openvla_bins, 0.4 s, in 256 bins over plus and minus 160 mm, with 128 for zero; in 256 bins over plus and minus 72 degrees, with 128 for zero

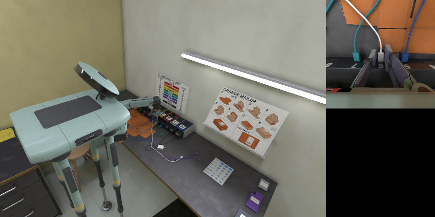R -77 135 1642, -7 84 54, -72 -42 55, 20. Base. Camera 1808, 8 -83 -55

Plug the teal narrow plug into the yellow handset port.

127 127 126 128 128 128 58 128 128 128
